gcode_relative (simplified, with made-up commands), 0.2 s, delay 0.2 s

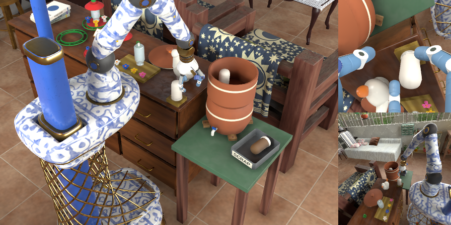R 389 -168 303, 16 3 -99, -59 80 -7, 62, tips 0 -39 147, 34 19 146, -34 19 147. Base. Camera -713 -1103 1412, 54 52 -66, 68 -73 -1

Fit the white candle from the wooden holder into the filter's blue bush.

G91 G1 X0.9 Y22.8 Z4.5 A-1.6 B2.6 C3.3 S62.1
